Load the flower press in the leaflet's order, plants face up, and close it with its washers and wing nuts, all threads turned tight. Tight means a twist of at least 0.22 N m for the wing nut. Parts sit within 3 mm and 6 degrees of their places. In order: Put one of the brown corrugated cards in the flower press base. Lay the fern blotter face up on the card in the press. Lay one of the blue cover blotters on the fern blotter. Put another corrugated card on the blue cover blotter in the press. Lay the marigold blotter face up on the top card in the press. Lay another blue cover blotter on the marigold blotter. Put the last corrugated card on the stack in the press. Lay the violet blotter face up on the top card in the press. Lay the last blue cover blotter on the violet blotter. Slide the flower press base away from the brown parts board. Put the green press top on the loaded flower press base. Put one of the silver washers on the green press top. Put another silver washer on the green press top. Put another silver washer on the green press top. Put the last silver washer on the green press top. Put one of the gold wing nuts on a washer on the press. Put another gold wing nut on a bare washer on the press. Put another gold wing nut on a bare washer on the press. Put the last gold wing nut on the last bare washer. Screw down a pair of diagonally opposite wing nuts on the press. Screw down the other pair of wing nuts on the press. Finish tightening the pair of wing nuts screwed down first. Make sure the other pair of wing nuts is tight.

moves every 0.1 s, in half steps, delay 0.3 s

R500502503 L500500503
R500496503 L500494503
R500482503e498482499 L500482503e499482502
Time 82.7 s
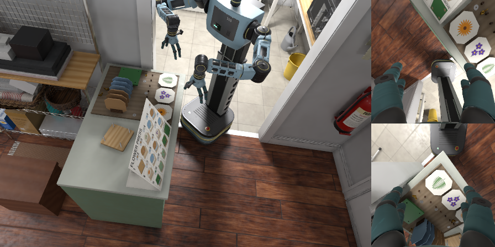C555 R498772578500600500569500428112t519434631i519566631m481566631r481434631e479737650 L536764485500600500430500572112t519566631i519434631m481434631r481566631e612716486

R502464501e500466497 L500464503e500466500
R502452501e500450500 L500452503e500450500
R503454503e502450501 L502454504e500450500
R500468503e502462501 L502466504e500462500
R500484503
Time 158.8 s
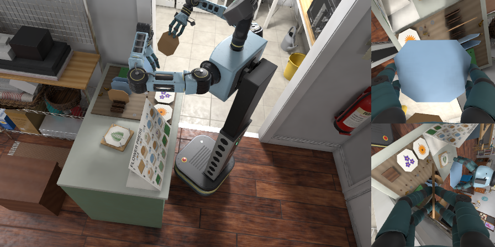C555 R499733568455571446455429446000t519494631i519508631m481508631r481493630e596720604 L463750521500600500413500550112t519571628i519426627m481427627r481573627e465706444

hold
L477500490500498500500
L449504477
L427522452500496500500
L419542427500494500500
L422564408500492500500
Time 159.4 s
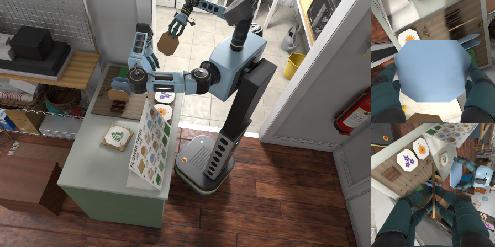C555 R499733568455571446455429446000t519494631i519508631m481508631r481493630e596720604 L462750520500600500413500550112t519571628i519426627m481427627r481573627e465706444

L430578392501492502500
L436586387499492503500
L441590384499492503500
L441590384498492501500
L441590384500492500500
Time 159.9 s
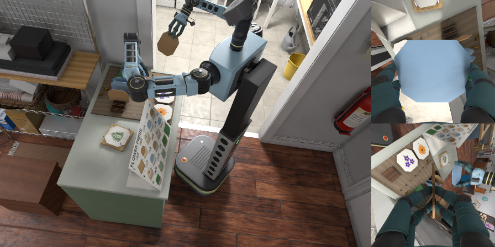C555 R499733567455571446455429446000t519494631i519508631m481508631r481493630e596720604 L449757509501600500411500547112t519571628i519426627m481427627r481573627e467708433

L443590383500492500500
L446590384499492503500
L454590386499494503500
L461588392499494503500
L473586397499494503500
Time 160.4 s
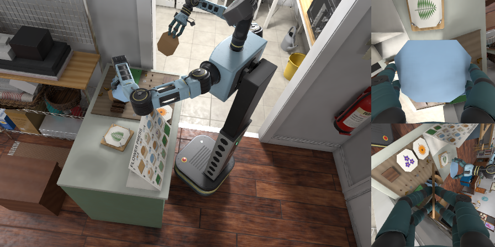C555 R499733567455571446455429446000t519494631i519508631m481508631r481493630e596720604 L435777485501600501409501541112t519571628i519426627m481427627r481573627e472711418

L483584398498494501500
L489584402499494503500
L493582404499492503500
L496578410
L496570419500494500500
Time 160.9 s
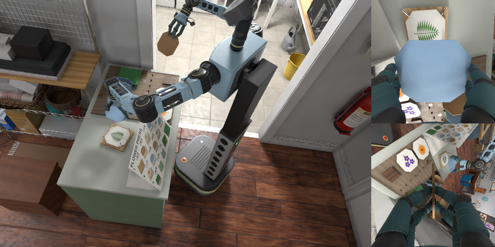C555 R499733567455571446454429446000t519494631i519508631m481508631r481493630e596720604 L427793465500600500407500538112t519571628i519426627m481427627r481573627e476712411

L498554436500496500500
L499538455
L500520475499498503500
hold
hold
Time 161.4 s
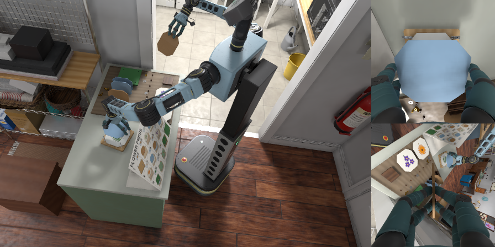C555 R499733567455571446454429446000t519494631i519508631m481508631r481493630e596720604 L425810446501600500406501534112t519571628i519426627m481427627r481573627e479714408

hold
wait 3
L504496503
hold
hold
hold
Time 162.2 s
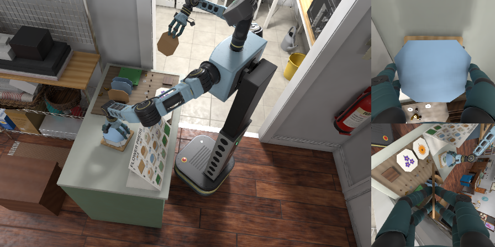C555 R499733567455571446454429446000t519494631i519508631m481508631r481493630e596720604 L425813443500600500406500533112t519571628i519426627m481427627r481573627e479715408

L504500503499502498500
L504504503497502499500
L502508504496504500500
L501510502496504500500
L501510502
L503510501
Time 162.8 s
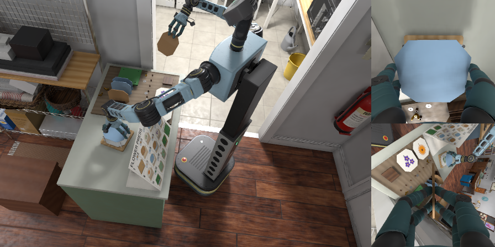C555 R499733567455571446454429446000t519494631i519508631m481508631r481493630e596720604 L425813444500600499406501534112t519571628i519426627m481427627r481573627e479715408

L503514501
L503520501
L503528501
L504536500e491516521
L504544500e489520526
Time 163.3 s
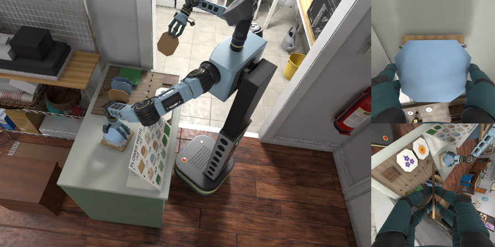C555 R499733567455571446454429446000t519494631i519508631m481508631r481493630e596720604 L425816444500600498406501535112t519571628i519426627m481427627r481573627e478717410

L503546501t500496501i500503501m500508503r500496501
L503538501498500501500t500499500i500501500m500502501r500499500
L504526498t500501499i500499499m500499499r500501499
Lt500503498i500497498m500497498r500503498
L503504501t500505497i500495497m500495497r500505497
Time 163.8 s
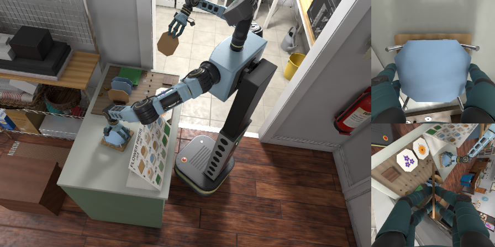C555 R499733567455571446454429446000t519494631i519508631m481508631r481493630e596719604 L425823444501600498406501535112t519571628i519426627m481427627r481573627e476720414

Lt500507496i500495497m500495497r500506496
L503496501t500505497
L503486501
L502472499
L503444501
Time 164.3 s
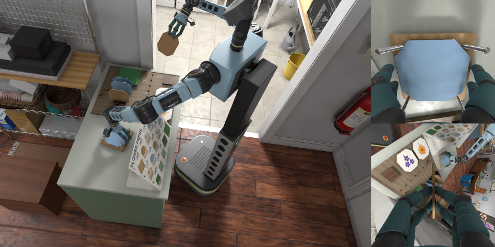C555 R499733567455571446454429446000t519494631i519508631m481508631r481493630e596719604 L425826444500600497406502535112t519578624i519421623m481422624r481578624e476722416

L504420503
L505400513502500499500
L505392531504502495500
L508392566510504493500
L511398598514508488500
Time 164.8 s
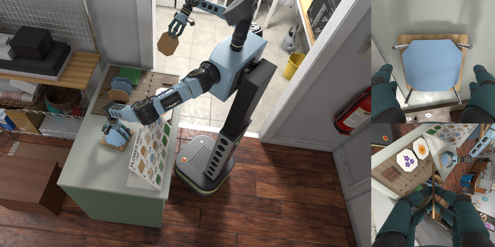C555 R499733567455571446454429446000t519494631i519508631m481508631r481493630e596719604 L425818444500600497406501535112t519579623i519420623m481421623r481580622e477718412

L514402626519510485500
L518406642522510482500
L525404647523512483500
L533400645523512483500
L547394638526512484500
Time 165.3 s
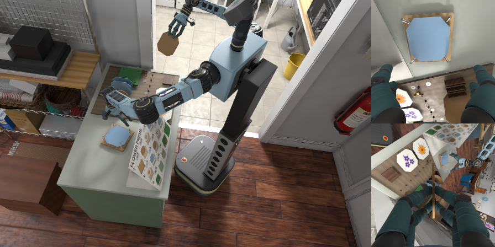C555 R499733567455571446454429446000t519494631i519508631m481508631r481493630e596719604 L426800457505600503408503538112t519579623i519420623m481421623r481580622e477713410

L560390631526512484500e478484536
L568386625526510484500e483486532
L570384621526510484500e482484534
L574384619526512484500
L574386619526512484500
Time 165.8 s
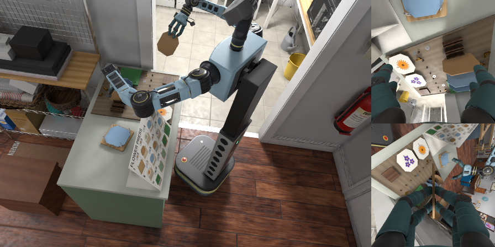C555 R499733567455571446454429446000t519494631i519508631m481508631r481493630e596719604 L434778488517597520412506547112t519579623i519420623m481421623r481580622e473712417

L578392615526512484500
L582402613526510484500
L587416606525508487500
L593430600525508487500
L599440597524508490500
